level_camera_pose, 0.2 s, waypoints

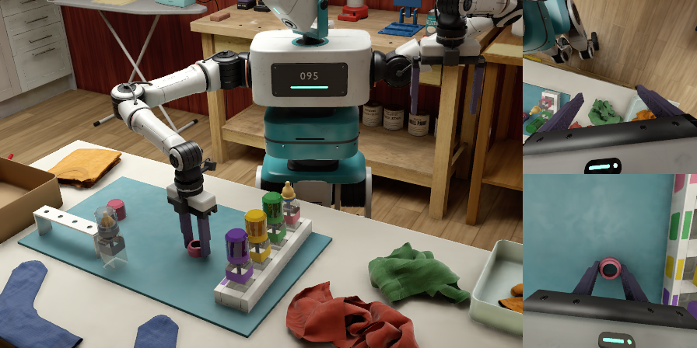R -205 884 1254, 0 100 0, 75 0 -66, 50. L 416 586 1372, 0 100 0, 99 0 -12, 128. Base. Camera 916, -2 48 88, 100 5 0
R449721564500600500575500434050 L604646593500600500599500488128 B500500500

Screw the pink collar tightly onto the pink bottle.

R451712565500600501581500441046
